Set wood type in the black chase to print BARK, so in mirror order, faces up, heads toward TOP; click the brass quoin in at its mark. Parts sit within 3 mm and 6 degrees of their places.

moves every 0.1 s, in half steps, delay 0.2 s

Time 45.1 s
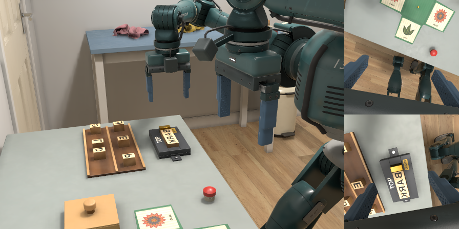C522 R495592507500600500597500524088e521545577 L526565398500600500461500592110e594524368

hold
hold
hold
hold
hold
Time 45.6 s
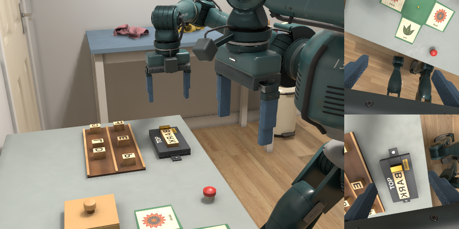C522 R495593507500600500597500524088e521545577 L526565398500600500461500592110e594524368

hold
hold
hold
hold
hold
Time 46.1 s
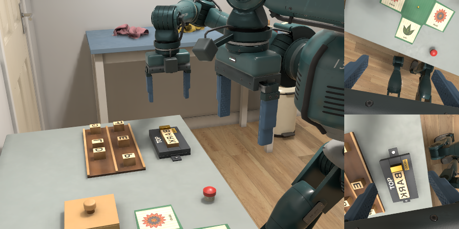C522 R495593507500600500597500524088e521545577 L526565398500600500461500592110e594524368

done
